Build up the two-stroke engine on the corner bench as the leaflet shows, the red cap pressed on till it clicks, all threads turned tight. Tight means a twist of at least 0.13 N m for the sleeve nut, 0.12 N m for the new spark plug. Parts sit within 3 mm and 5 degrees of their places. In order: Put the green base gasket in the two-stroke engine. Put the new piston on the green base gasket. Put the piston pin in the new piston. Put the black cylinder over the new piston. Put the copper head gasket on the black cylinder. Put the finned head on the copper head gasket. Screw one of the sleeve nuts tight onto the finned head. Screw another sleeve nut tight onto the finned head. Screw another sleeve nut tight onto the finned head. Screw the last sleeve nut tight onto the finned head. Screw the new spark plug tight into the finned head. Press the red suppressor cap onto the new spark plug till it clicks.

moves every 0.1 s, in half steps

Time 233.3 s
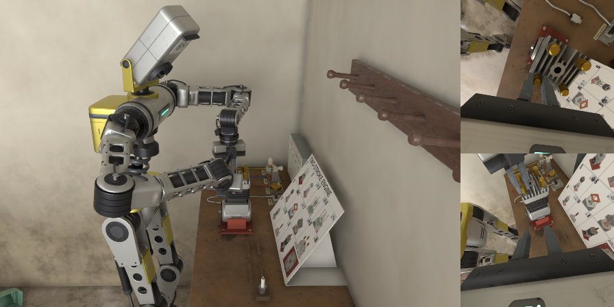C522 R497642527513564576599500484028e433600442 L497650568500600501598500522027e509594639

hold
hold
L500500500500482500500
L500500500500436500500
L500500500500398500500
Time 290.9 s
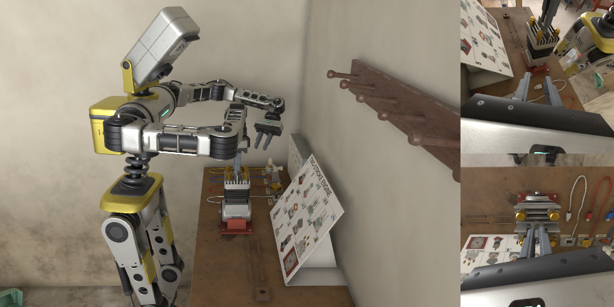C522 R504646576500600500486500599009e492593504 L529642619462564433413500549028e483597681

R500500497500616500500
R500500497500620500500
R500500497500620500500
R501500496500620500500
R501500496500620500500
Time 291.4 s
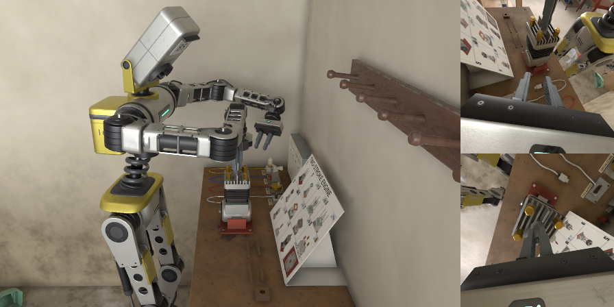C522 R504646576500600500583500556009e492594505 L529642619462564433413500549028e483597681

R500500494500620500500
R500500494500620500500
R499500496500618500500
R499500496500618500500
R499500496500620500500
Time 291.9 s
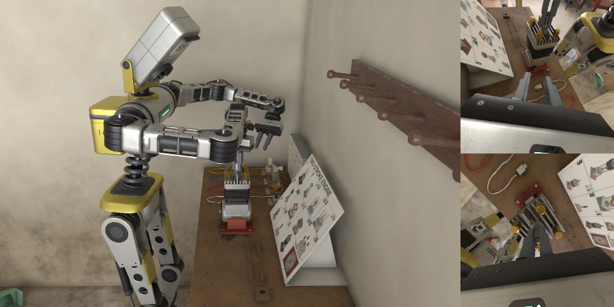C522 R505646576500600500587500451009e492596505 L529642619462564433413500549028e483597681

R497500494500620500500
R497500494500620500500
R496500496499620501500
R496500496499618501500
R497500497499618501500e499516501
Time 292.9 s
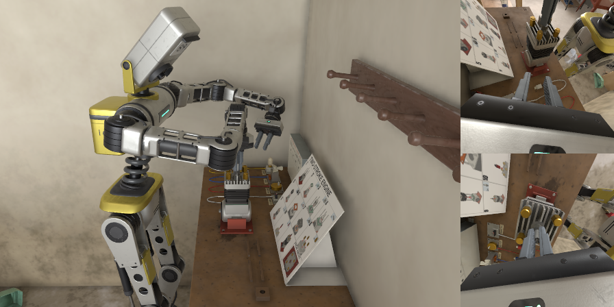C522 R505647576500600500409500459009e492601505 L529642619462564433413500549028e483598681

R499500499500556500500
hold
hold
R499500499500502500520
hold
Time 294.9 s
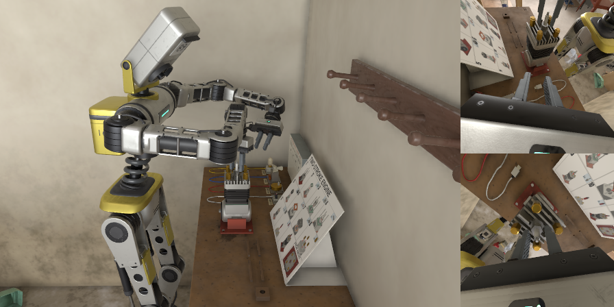C522 R504647576500600500591500458029e492596505 L529642619462564433413500549028e483598681

R500500500500384500500
R501500499500382500500
R500500500500382500500
R500500500500386500500
R500504500500424500500
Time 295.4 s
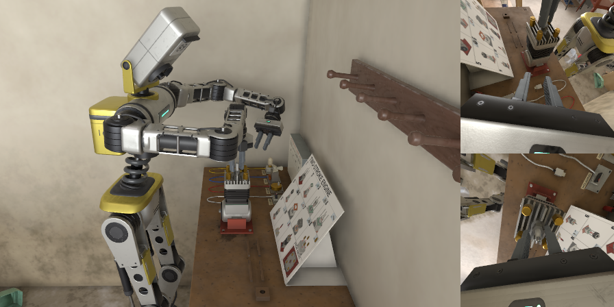C522 R504647575501600500581500559029e492594504 L529642619462564433413500549028e483598681

R500510500500470500500
R500514500
R500514500500500500478
R500510500
R499504499
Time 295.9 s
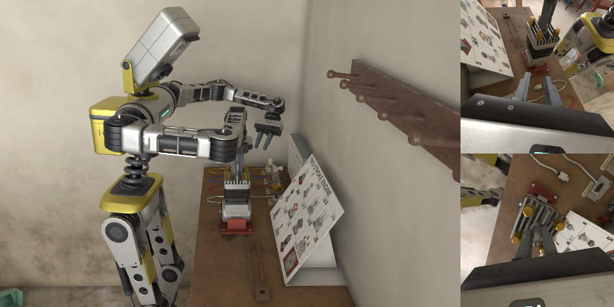C522 R505649576501600500577499564020e492595504 L529642619462564433413500549028e483598681

hold
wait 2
R497504497499528501500
R497504497499556501500
R499504499499564501500
R499504499499560501500
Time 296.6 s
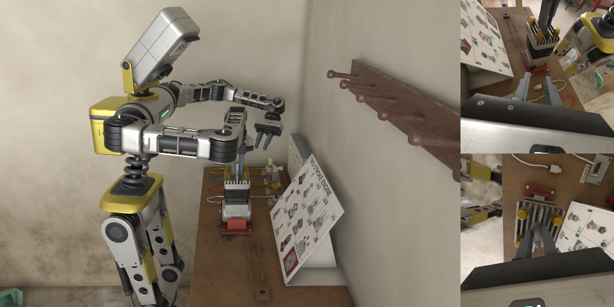C522 R505649576501600500593499537020e492595505 L529642619462564433413500549028e483598681

R499504499500538500500
R499504499500514500500
hold
hold
R499504499499520501500
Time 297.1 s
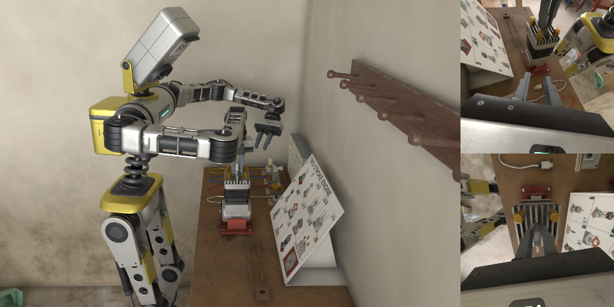C522 R505649576501600500598499521020e492596505 L529642619462564433413500549028e483598681

R499504499499536501500e499512499
R499504499500528500500
hold
hold
R499504499500522500500
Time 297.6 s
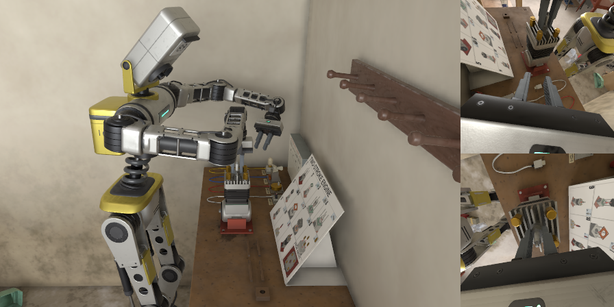C522 R505649576501600500600499504020e492597505 L529642619462564433413500549028e483598681

R499504499500538500500
R499504499500528500500
hold
hold
R499504499499522501500
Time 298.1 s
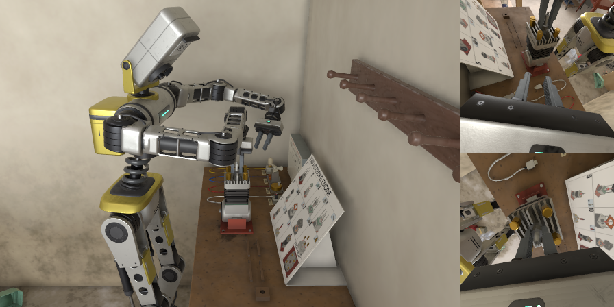C522 R505649576501600500599499486020e492597505 L529642619462564433413500549028e483598681

R499504499499538501500
R499504499500528500500
hold
hold
R499504499499524501500
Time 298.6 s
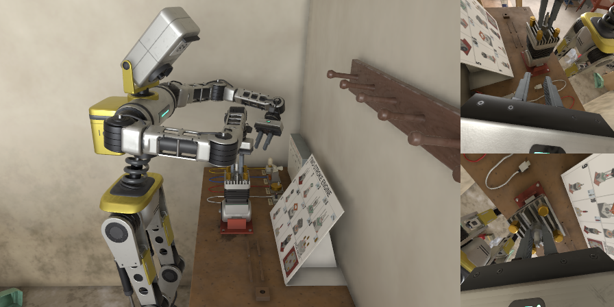C522 R505649576501600500595499470020e492598505 L529642619462564433413500549028e483598681

R499504499499540501500
R499504499500530500500
hold
R500502500500506500500
hold
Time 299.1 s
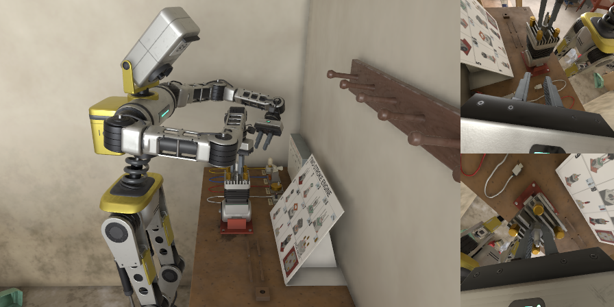C522 R504649576500600500589500454021e492598505 L529642619462564433413500549028e483598681

R500502500500504500510
R500502500500502500509
R500502500500502500500
hold
R500496500
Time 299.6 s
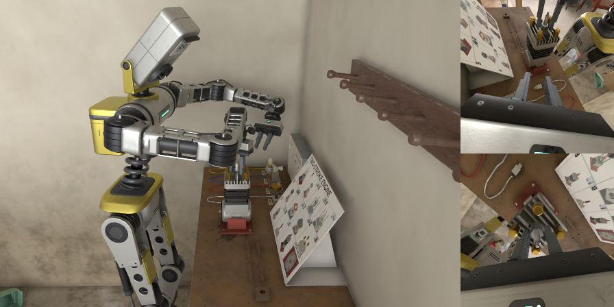C522 R504650576500600500588500453030e492598505 L529642619462564433413500549028e483598681

R500480500
R500460500
R500442500
R500432500
R500440500
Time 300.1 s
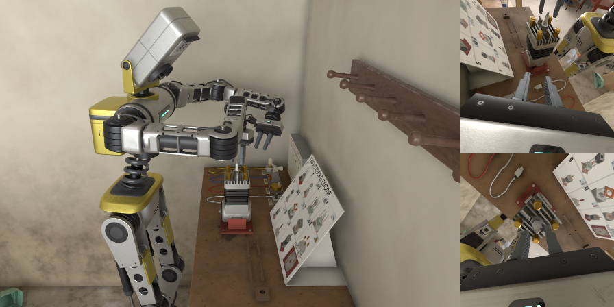C522 R505638576500600500588500453030e493592505 L529642619462564433413500549028e483598681

R500460500
R500480500
hold
hold
hold
hold
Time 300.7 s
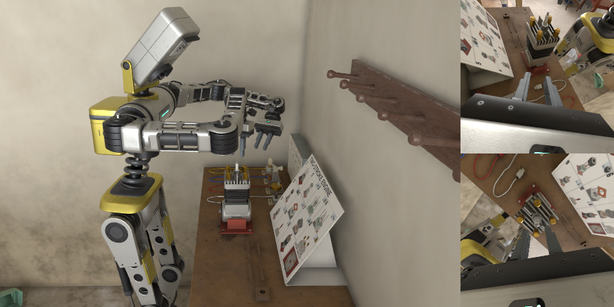C522 R504632576500600500588500453030e493589505 L529642619462564433413500549028e483598681

Le499518499
Le497530497
Le494532497
Le496532496
Le499534493
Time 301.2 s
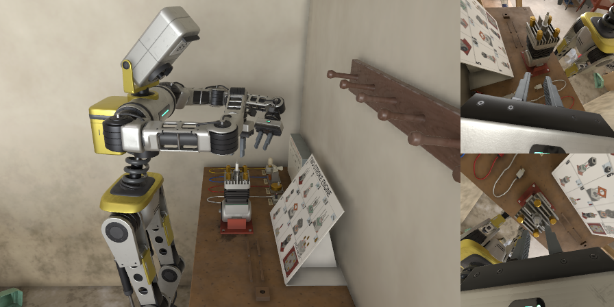C522 R504632576500600500588500453030e493589505 L529642619462564433413500549028e482604680

Le497534491
Le499534490
Le497536489
Le499534487
Le499536484
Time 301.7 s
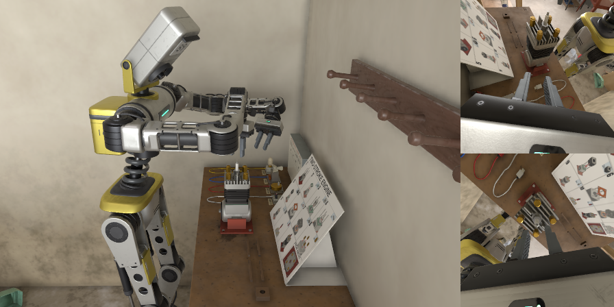C522 R504632576500600500588500452030e493589505 L529642619462564433413500549028e481614678

Le500540480
Le500540477
Le500538475
Le502538470
Le502530476
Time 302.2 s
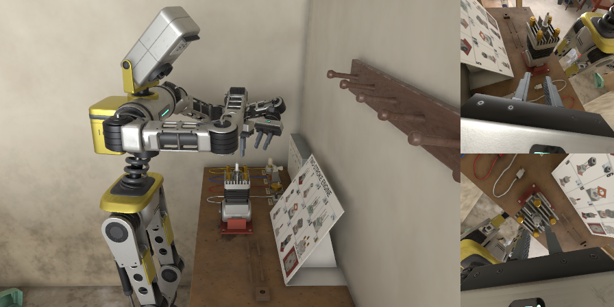C522 R504632576500600500588500452030e493589505 L529642619462564433413500549028e481625671

hold
hold
hold
R503502480510492502500 L511498495506492492500e496490513
R508506459520484503500 L524498491512480483504e491478525
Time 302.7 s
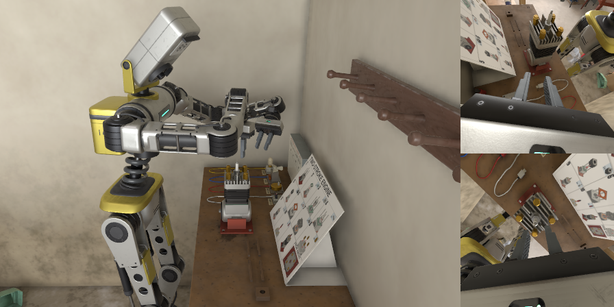C522 R505632573499600505590503456030e492590503 L531642618468567433411502545028e481626671

R513512432534474503500 L537496484517468475500e484466538
R514514414545466504500 L550498480520458466505e480472536
R516516401552462500500 L558502480519450462500e475488526
R519518398554460495500 L558506480515442463500e471504519
R520524400554462492500 L557520481506436469500e469512516
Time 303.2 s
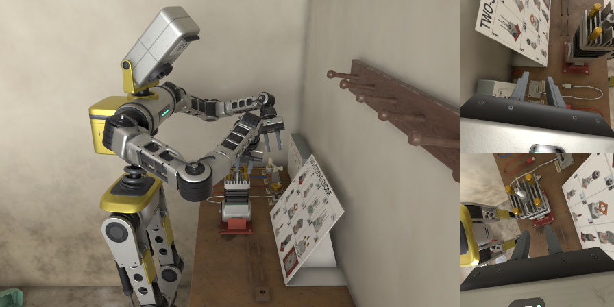C522 R510637548491588547599514493030e476605469 L545643613520580443404527504034e476621678

R517526403554466490500 L554538484496434476500e467522509
R516522415548472487500 L547558485486434483500e466538499
R513518430540478487500 L540572487478434488503e463554488
R509514449528484489500 L533584488469434494500e458568474
R506510466520488492500 L530590491462438498500e454580458
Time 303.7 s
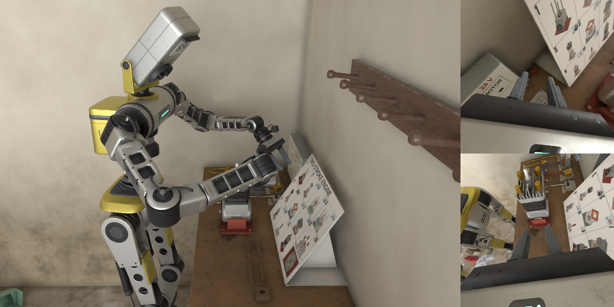C522 R514642529486566574599502517030e458615456 L556661609560566455424531443037e466633676

R503506483 L528594492459442498500
L524592493458446499500
L520582495460454499500
L516568496466464497500
L511552497475474497500
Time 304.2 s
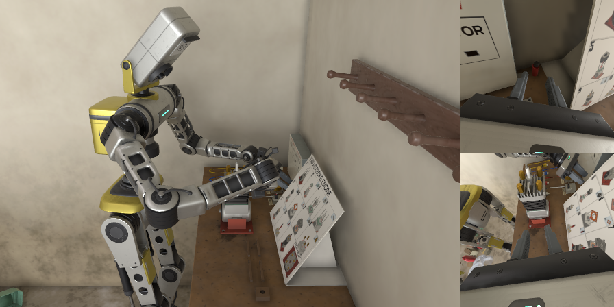C522 R514642527486564575598500519030e457616456 L562682607579550463455505411037e454653659

L506536497483482500500
L503518500492490500500
L500508500
L500502500
hold
hold
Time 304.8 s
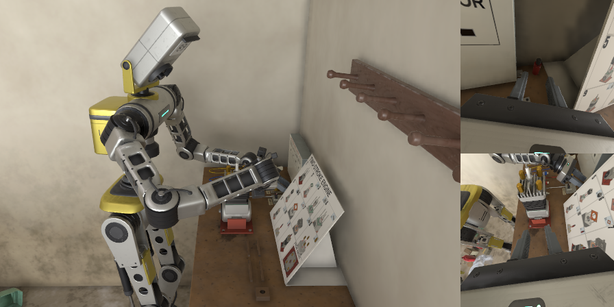C522 R514642527486564575598500519030e457616456 L563685607581547465461500408037e451657653

L514508495
L527516491
L536522485
L540524484
L541524482
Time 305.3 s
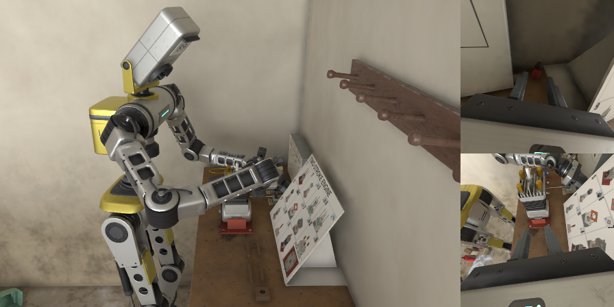C522 R514642527486564575598500519030e457616456 L570690604581547465461500408037e459656649

L541524482
L537522484
L531518486
L523514489
L516508493
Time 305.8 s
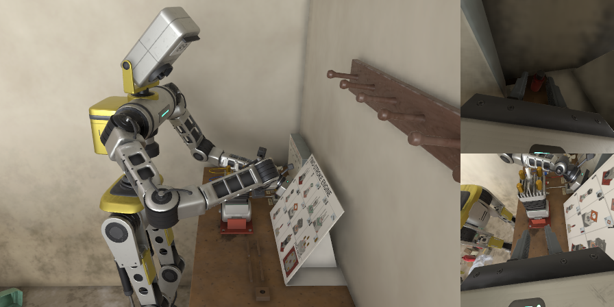C522 R514642527486564575598500519030e457616456 L580695600581547465461500408037e469654643

hold
L503502500
L500502500
hold
L500500500499500499471
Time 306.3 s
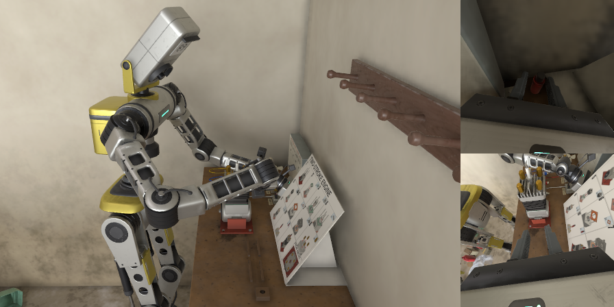C522 R514642527486564575598500519030e457616456 L581696600581547465461500408037e470653642

hold
hold
hold
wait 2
L497496500
L487484504
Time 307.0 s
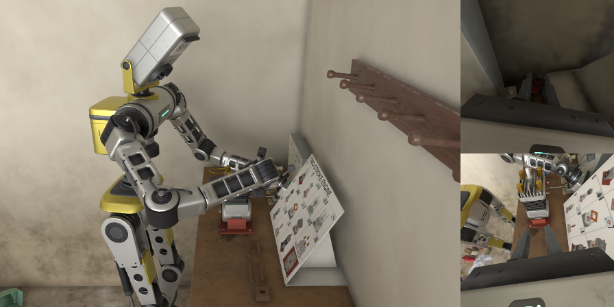C522 R514642527486564575598500519030e457616456 L581696600581547465461500408020e470654642

L474472511
L456466520
L439464526501502501500e444504549
L432452519503508503500e449494563
L432438507506516506500e465482567
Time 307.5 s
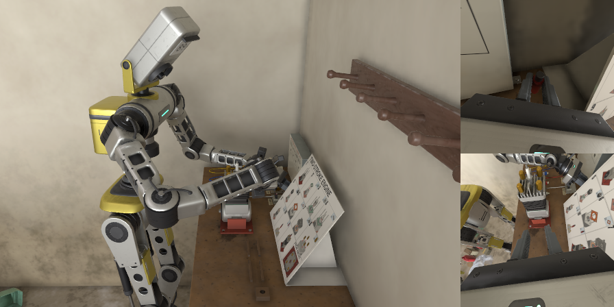C522 R514642527486564575598500519030e457616456 L567686605580548464459501409020e457655652

L437422489507526510500
L441408473510534513500
L440402466510540513500
L441398465508542511500
L441398465506544509500
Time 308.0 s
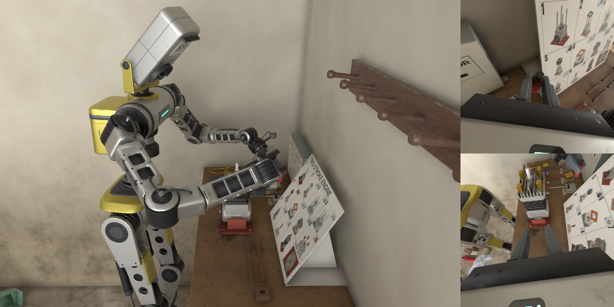C522 R514642527486564575598500519030e457616456 L551661598561559447433502426020e460643670

L441398465501544507500
L440396464500544506500
L437398464497546503500
L427406459493548501500
L415420452489548500500
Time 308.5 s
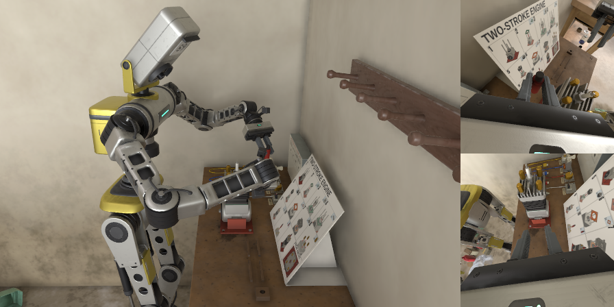C522 R514642527486564575598500519030e457616456 L533634588532560427409499460020e470631676

L403446446487546498500
L398470443483544497500e496520487
L406488449483536497500e486528486
L424500459486528497500e483526488
L451512472492518497500
